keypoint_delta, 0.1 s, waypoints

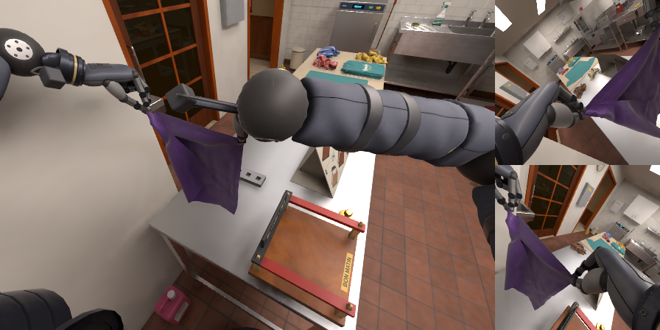R -13 262 344, -15 95 26, 6 -26 96, 0, tips 14 41 125, 17 52 126, 6 45 63, -10 43 56, -22 42 51. L -269 261 479, 23 95 21, -71 31 -63, 0, tips 15 -41 125, 25 -50 126, 6 -50 126, -10 -43 56, -22 -42 51. Base. Head 14 45. Camera 695, 0 71 71, 100 0 0

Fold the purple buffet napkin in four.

R501500500498502495499500504t502511496i502488496m500500500r500500500l500500500 L500500500t502487495i498506498m500506497r500500500l500500500 B500500500 E502499
